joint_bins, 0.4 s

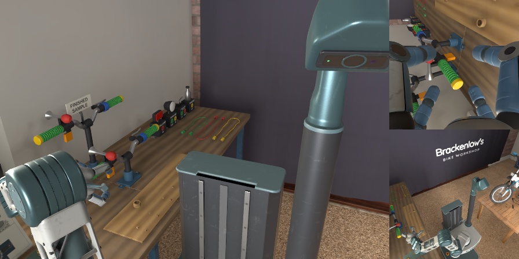R joints 68 42 9 120 48 7 -103, -253 -462 1010, -84 -16 -52, 49 -62 -61, 79, tips 0 -49 157, 50 0 158, 0 49 157, -49 0 157. Torso joints 515. Base. Camera 384 158 1570, -83 -36 -42, -39 92 -2

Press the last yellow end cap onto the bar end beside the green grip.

done
